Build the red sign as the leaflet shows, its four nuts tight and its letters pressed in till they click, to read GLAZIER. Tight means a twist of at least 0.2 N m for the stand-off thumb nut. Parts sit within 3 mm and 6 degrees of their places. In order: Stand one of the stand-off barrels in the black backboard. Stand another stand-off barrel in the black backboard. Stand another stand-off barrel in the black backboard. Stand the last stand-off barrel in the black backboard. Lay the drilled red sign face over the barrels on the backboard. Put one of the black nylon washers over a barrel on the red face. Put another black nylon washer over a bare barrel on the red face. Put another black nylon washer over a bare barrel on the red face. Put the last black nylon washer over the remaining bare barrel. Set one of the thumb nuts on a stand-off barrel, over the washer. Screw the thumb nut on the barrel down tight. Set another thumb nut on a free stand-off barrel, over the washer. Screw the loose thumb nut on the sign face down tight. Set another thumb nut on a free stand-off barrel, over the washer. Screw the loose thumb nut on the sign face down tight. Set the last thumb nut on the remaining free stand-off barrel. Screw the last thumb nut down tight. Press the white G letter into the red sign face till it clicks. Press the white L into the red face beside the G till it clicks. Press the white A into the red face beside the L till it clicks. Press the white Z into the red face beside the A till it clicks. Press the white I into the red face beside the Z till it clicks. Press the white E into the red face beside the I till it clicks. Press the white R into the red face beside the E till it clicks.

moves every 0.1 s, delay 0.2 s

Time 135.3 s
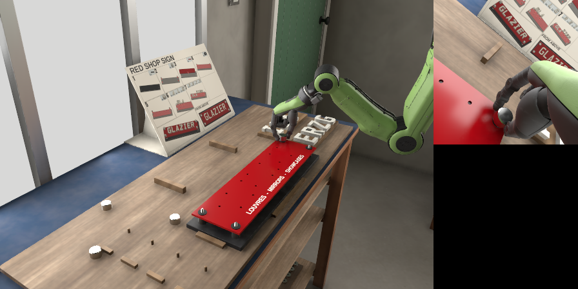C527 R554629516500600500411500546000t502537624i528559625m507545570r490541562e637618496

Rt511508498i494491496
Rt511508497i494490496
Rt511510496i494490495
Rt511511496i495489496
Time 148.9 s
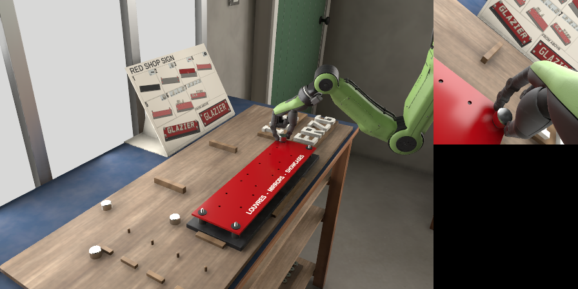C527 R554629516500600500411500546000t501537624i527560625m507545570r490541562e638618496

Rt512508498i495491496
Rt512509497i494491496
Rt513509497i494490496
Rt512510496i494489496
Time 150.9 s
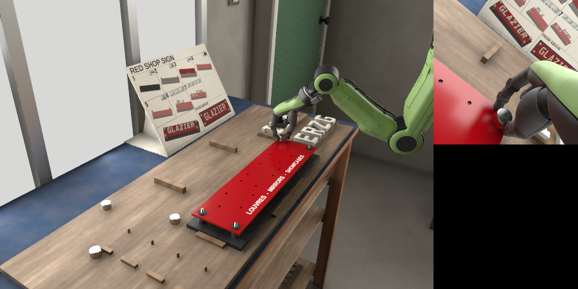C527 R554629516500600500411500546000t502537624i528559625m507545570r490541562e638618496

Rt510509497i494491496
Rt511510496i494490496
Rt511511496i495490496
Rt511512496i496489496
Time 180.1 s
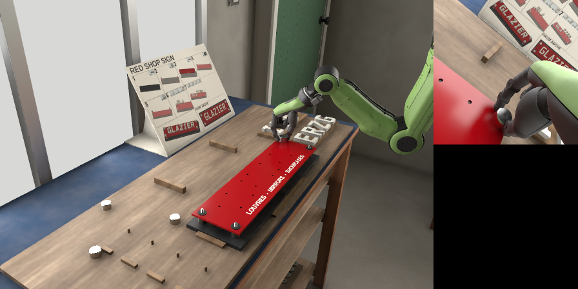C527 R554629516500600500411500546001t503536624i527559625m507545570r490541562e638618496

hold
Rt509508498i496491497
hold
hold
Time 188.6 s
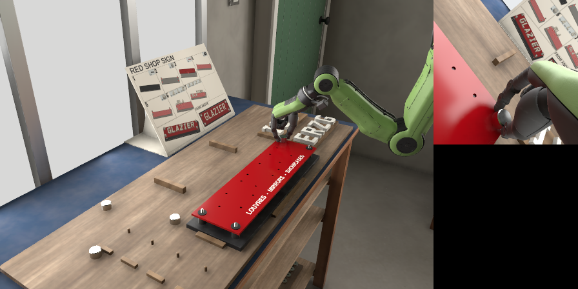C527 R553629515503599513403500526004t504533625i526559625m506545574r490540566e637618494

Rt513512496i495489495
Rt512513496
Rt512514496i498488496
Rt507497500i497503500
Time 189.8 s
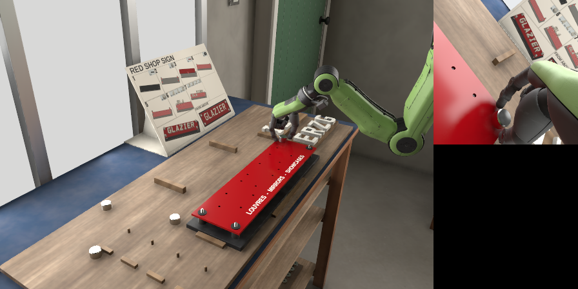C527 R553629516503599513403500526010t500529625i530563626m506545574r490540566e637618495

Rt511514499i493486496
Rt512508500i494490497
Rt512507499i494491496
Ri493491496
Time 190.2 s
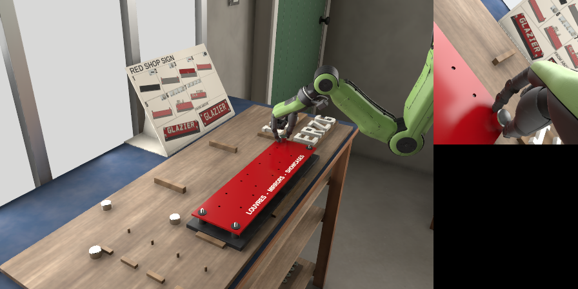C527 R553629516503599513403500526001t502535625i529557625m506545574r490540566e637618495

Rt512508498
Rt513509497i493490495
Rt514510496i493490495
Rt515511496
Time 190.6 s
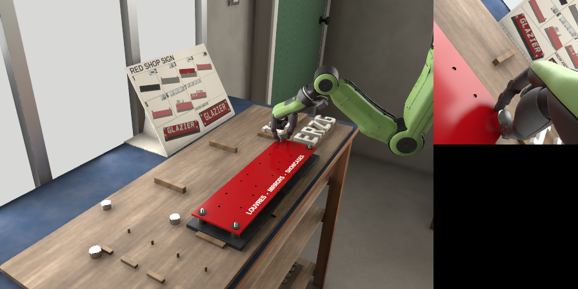C527 R553629515503599513403500526004t503533625i525559626m506545574r490540566e637618494

Rt515512497i496489496
hold
Rt511511498i498490497
Rt511504500i499496499
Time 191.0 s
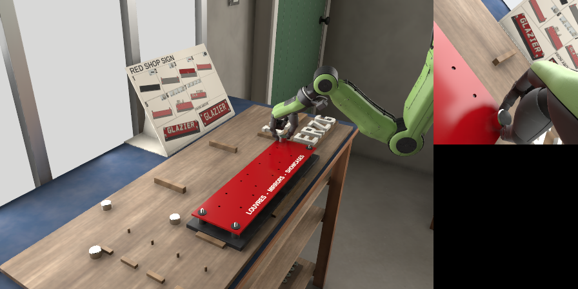C527 R553629516503599513403500525007t505531624i518561625m506545574r490540566e637618494

Rt511495501i498505500
Rt511493501i498507500
hold
Rt501497500
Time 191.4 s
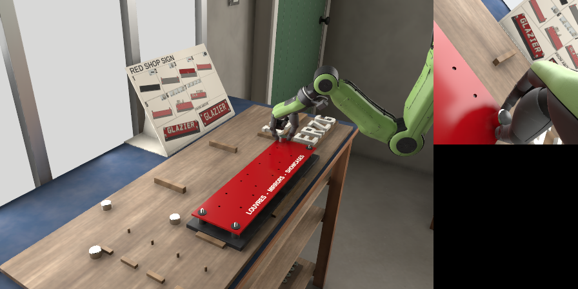C527 R553629515503599513403500526014t515526625i515566625m506545574r490540566e637618494

Rt499499500i500501500
Ri501500500
Rt500501500i500501500
Rt499501499i500501500m500499500
hold
Rt499500500
R500500500497504500500
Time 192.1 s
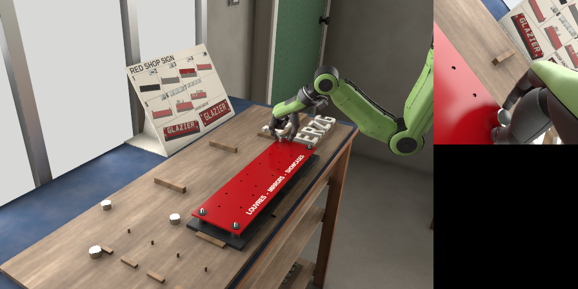C527 R553629516503599513403500526017t515525624i515569625m507544574r490540566e637618495

R500500501494509501500
R500500502494511502500
R501499502493512503500
R501500501493512503500
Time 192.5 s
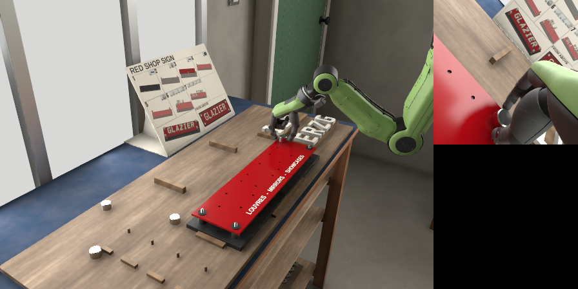C527 R553629516503600507406500534017t515524625i515569625m507544574r490540566e637618495

R501500501494511503500
R501500502494511504500
R501500502494511504500
R500500501496507502500
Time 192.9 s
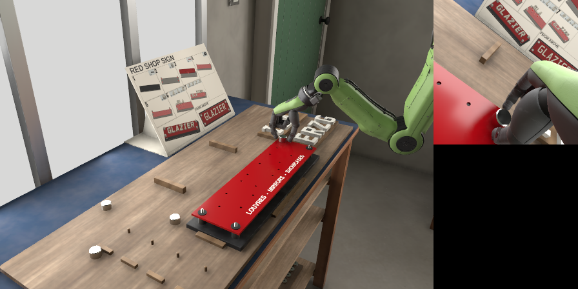C527 R554629516498600496415500552017t515524625i515569625m507544574r490540566e638618497

hold
hold
hold
Rt500506500i500496500
hold
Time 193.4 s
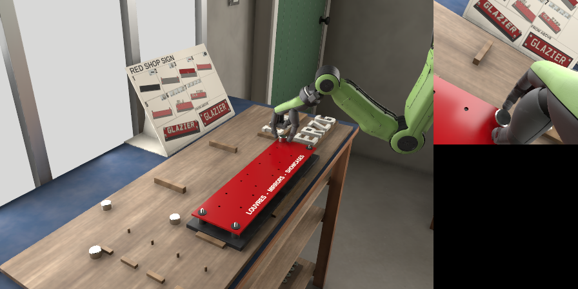C527 R553629516495600493418500558017t515524625i515569625m507544574r490540566e639618497

Rt500506500i500496500
Rt500500499i500496500
R500500500i500496500
Ri500495500
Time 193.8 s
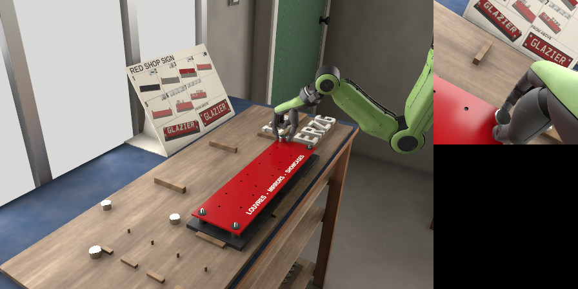C527 R554629516495600493418500557012t515528625i515565625m507544574r490540566e639618497

Rt500504499i500498499
Rt501510498i501494498m500500498r500500498
Rt501514497i502490496m500500497r500500497
Rt501514497i502489497m500500497
Rm500500497r500500497
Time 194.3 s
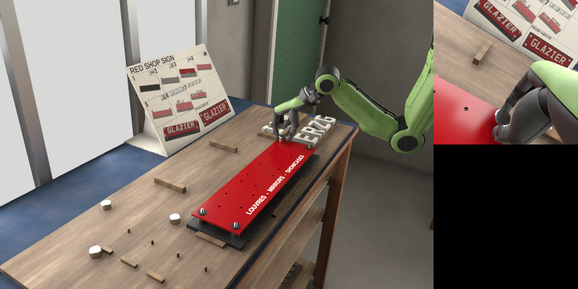C527 R554629516495600493418500557010t515528624i515563625m507544573r490540565e639618497

Rm500500497r500500497
Rt500508498i501492498m500500497
Rt500505499i501495499m500500497r500500497
Rm500500497r500501498
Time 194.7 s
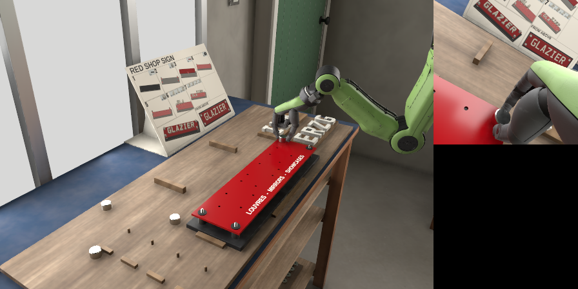C527 R554629516495600493418500558010t516529624i516563625m507544569r490540561e639618497

Rm500500497
Rm500500499r500501499
hold
hold
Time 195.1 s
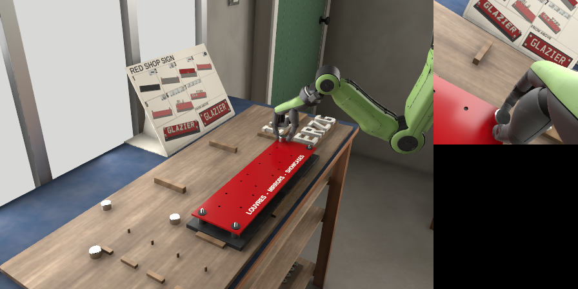C527 R554629516495600493418500558011t515528624i516563625m507544566r490542558e639618497

hold
Rt501508498i501492498m500500501r500500501
Rt500497500i500504500m500500502r500500502
Rt498495500i501505500m500500503r500499503
Rt493497500i506504500m500500503
Rt488501500i512499500m500500503r500500502
Rt486506500i514494500r500500502
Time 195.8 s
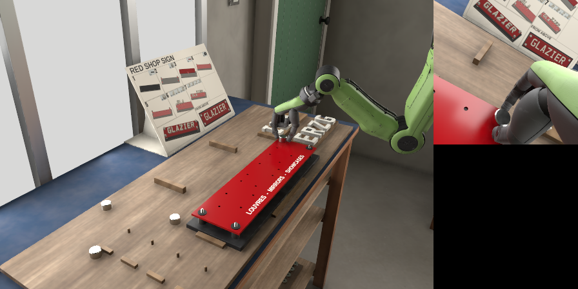C527 R554629516495600493418500557015t514525624i517567625m507544568r490541560e639618497

Rt490508500i510492500
Rt498509500i502491499m500500501r500500502
Rt507512499i495488497m500500501
Rt511513498i492486496
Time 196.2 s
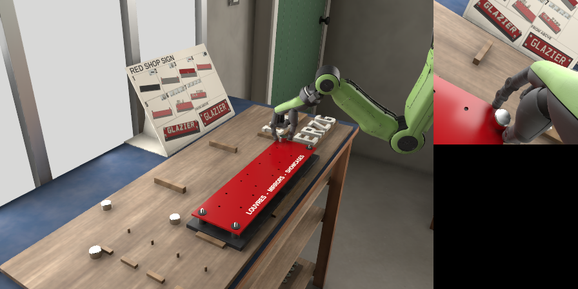C527 R554629516495600493418500557005t500532625i532559625m507544571r490541563e639618497

Rt512508499i493490497m500500501
hold
Rt511508499i493490496
Rt512508498m500500501r500500501
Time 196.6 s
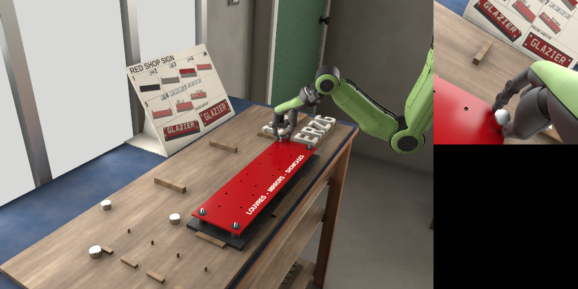C527 R554629516495600493418500557001t504534625i528557626m507544572r490541564e639618497

Rt513509497i493490495
Rt514509497i493490495
Rt515510497
Ri495489496
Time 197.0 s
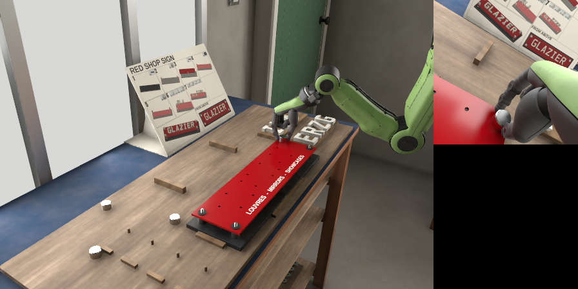C527 R553629516495600493418500557003t504533624i524559626m507544573r490541565e639618497

Rt516512497
Rt512496501i496503500
Rt512494501i498506500
Rt508494500i498506500
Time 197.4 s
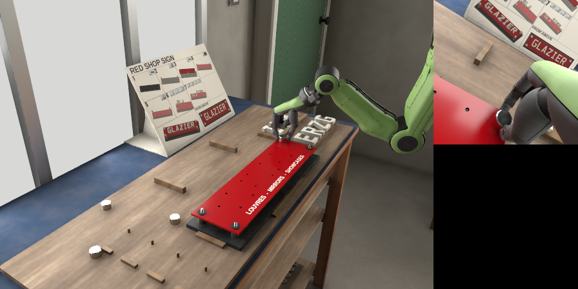C527 R553629516495600493418500557009t509529624i517562626m507544573r490541565e639618497

Rt499497500i503503500
Rt490500500i510500500
Rt485505500i514495500
Rt486508500i513493500
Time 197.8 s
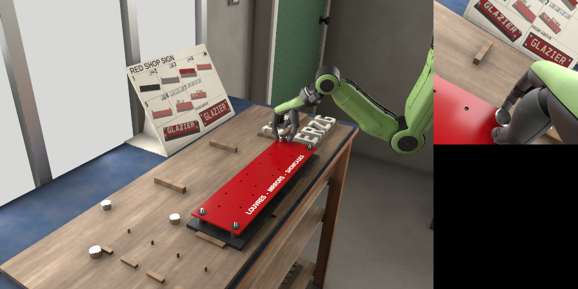C527 R554629516495600493418500557017t512524625i519567626m507544573r490541565e639618497

Rt494509500i506492500
Rt503511499i498489498
Rt510513498i493486496
Rt512508499i493489496
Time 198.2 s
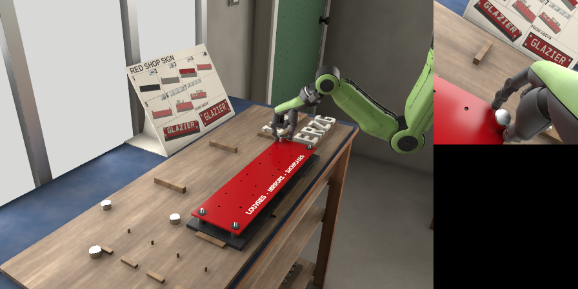C527 R554629516495600493418500557002t501534625i531558626m507544573r490541565e639618497

hold
Rt512507499i494491496
Ri493490496
Rt513508498
Rt514508498i494490496
Rt514509497i494490495
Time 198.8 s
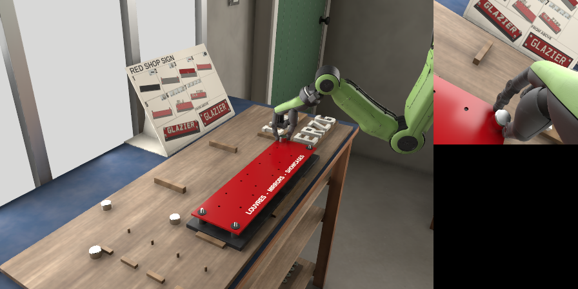C527 R553629516495600493418500557002t503534624i527558626m507544573r490541565e639618497

Rt515509497
Ri496489495
Rt512510498
Rt511505500i498494498
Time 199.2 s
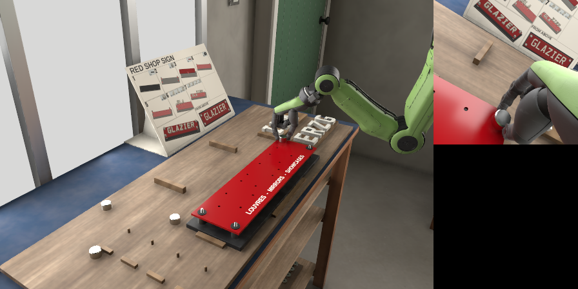C527 R553629516495600493418500557004t504533623i520560625m507544573r490541565e639618497

Rt510496501i499503500
Rt509491502i499507501
Rt507493501
Rt503496500i499503500
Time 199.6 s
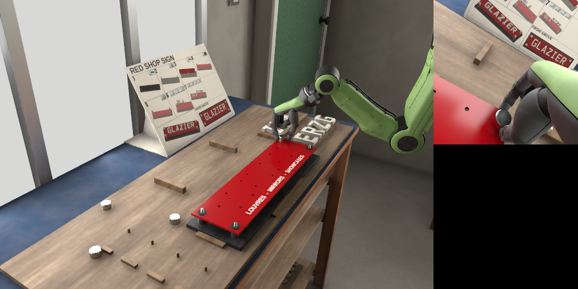C527 R553629516495600493418500557010t509529624i518563625m507544573r490541565e639618497

Rt502498500i498501500
Rt502499500
Rt500501500i500501500
Rt500501500i499501500m500500501r500500501
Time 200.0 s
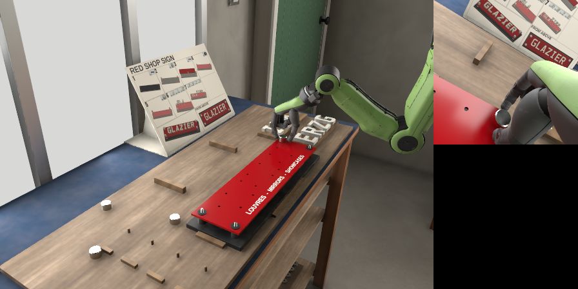C527 R554629516495600493418500557017t514523624i517567626m507544573r490541565e639618497

Rt501501500r500499501
Rr500499501
R500500499502497499500
R500500499505492498500
R500499498506489497500
R499499498507488496500
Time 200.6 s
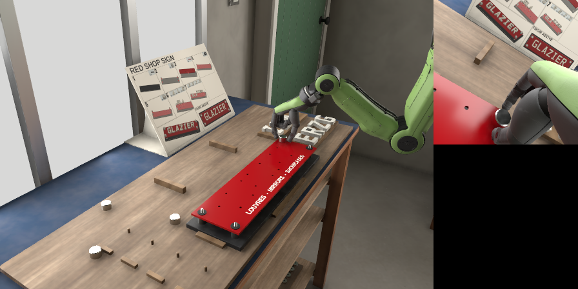C527 R554629516497600496415500553017t515524624i516568626m507544574r490540566e639618497

R499500498507488497500
R499501498507488497500
R500500499505491498500
hold
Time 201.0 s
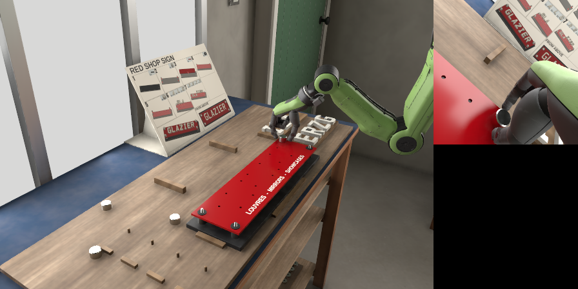C527 R554629516502600506407500536017t515524624i516568626m507544574r490540566e637618495

R500500499
hold
Rt500501500i500498500
Rt500505500i500494500
Ri500494500
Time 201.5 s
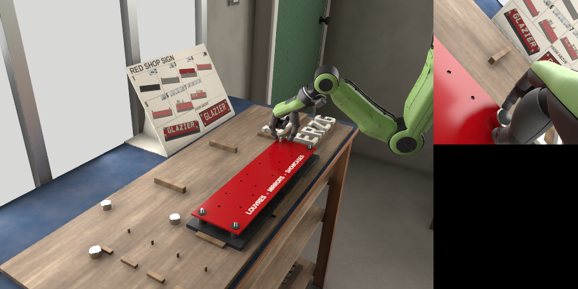C527 R554629516503600508406500533017t515524624i516568626m507544574r490540566e637618495

Rt500505500i500493499
Rt500504500i500498499
Rt500503499i501493498
Rt501508498i502489497m499499498r500501498
Rt501512496i502485495m499500497r500500497
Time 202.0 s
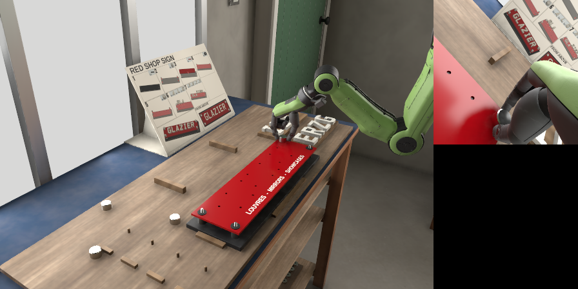C527 R553629516503600508406500533011t515528625i515564626m507544574r490540566e637618495

Rm500500497r500500497
Rt501512497i502486496m500500497r500500497
Rm500500497r500500497
Rm500500497r500500497
hold
Rm500500497r500501497
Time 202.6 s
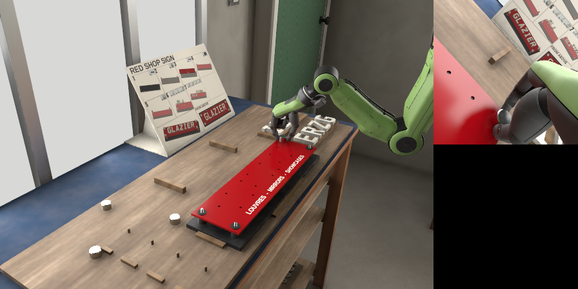C527 R553629516502600508406500533009t515529624i516563626m506544569r490540561e637618495

hold
hold
Rm500500497r500501498
hold
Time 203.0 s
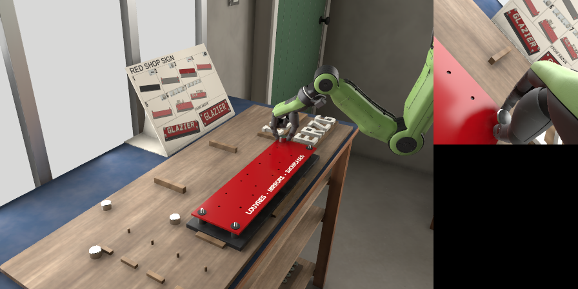C527 R553629516502600508406500533009t515529624i516563626m506544566r490541558e637618495

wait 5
Ri501489497m500500501r500500501
Rt500499500i500501500m500500502
Rt500495500i501505500m500500503r500499502
Rt496496500i505503500r500499503
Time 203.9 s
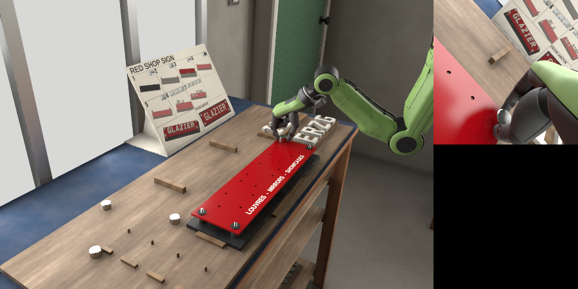C527 R553629516502600508406500533009t515529624i516563626m506544564r490542556e637618495

Rt490500500i510500500m500500502
Rt486505500i513495500m500500502r500500502
Rt488507500i511493500
Rt496508500i504492499m500500502r500500501
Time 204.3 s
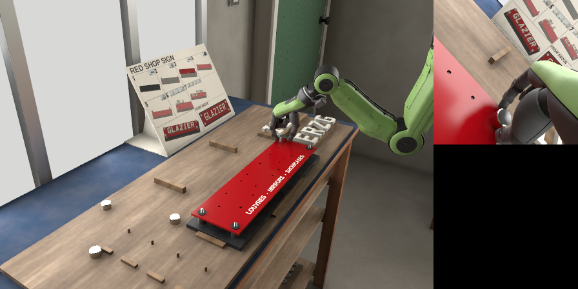C527 R554629516503600508406500533012t506527624i526565626m506544567r490541560e637618495

Rt504511499i496489498r500500501
Rt510513498i492486496
Rt512509499i493489497m500500501r500500501
Ri494490496
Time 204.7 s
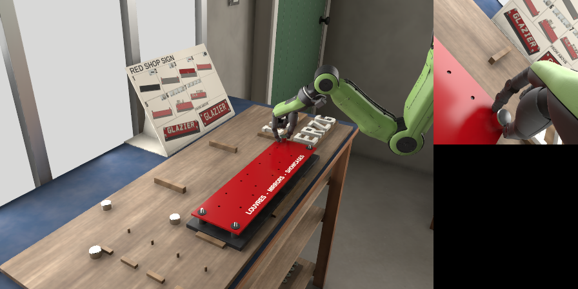C527 R554629516503600508406500533001t502535624i529557626m506544569r490541561e637618495

Rt512508499
Rt512509498i494490496
Rt514510497i494490495
Ri493490495r500500501
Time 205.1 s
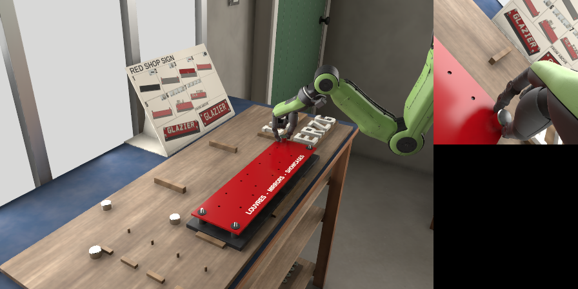C527 R553629515502600508406500533002t503534624i526558626m506544570r490541561e637618495

Rt515511496
Rt517512497i495489496
Rt517513496m500500501
Rt513498501i495503500
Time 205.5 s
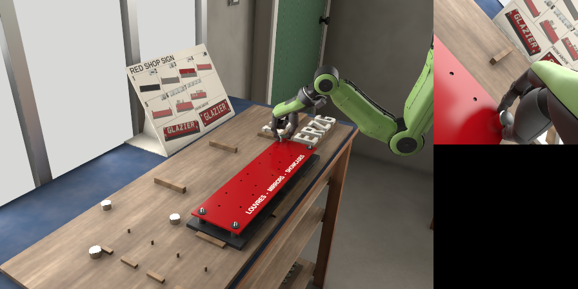C527 R553629515502600508405500533006t503531623i520559625m506544570r490541562e637618495

Rt513496501i496505500
Rt512495501i497507500
Rt501497500i501504500
Rt492499500i507501500
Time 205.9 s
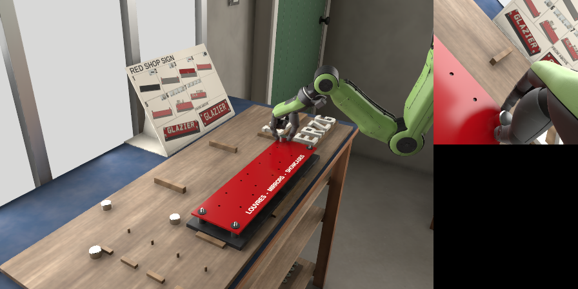C527 R553629515502600508406500533013t516527624i515565626m506544571r490541562e637618495

Rt486504500i513496500
Rt486507500i514493500
Rt491509500i508492500
Rt501510499i500490498
